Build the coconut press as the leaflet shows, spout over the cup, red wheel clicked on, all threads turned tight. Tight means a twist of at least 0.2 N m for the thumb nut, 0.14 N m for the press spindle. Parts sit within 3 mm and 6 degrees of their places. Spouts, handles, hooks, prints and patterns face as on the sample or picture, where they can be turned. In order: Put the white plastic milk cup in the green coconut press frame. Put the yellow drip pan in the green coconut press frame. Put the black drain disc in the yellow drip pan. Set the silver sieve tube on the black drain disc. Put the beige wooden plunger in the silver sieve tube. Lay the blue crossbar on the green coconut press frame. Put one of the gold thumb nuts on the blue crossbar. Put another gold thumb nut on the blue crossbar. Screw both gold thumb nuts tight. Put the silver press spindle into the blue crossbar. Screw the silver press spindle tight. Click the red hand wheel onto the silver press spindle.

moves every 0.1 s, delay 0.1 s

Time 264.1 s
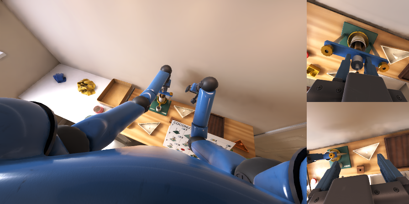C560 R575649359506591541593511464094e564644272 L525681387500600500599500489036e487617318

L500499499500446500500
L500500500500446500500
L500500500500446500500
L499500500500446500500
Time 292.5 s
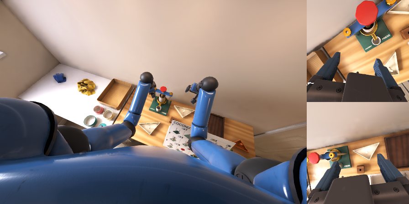C560 R576649359506591541593511464094e564644272 L497668373509596527542521412093e466643289

L457510481501500503500
L459509482502500502500
L466507485503499501500
L476505489503500500500
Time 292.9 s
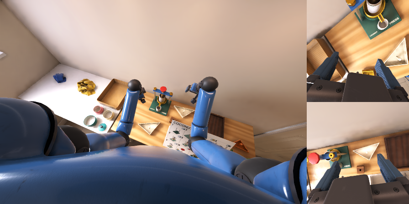C560 R575649359506591541593511464094e564644272 L478672364506595530541525412094e458648276

L488502494
hold
hold
hold
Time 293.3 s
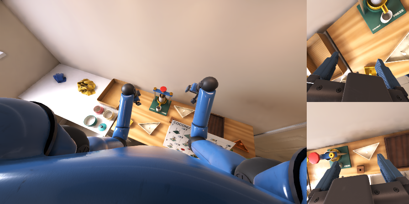C560 R576649359506591541593511464094e564644273 L471673362506594532541527413094e456649270

hold
hold
hold
L500500500
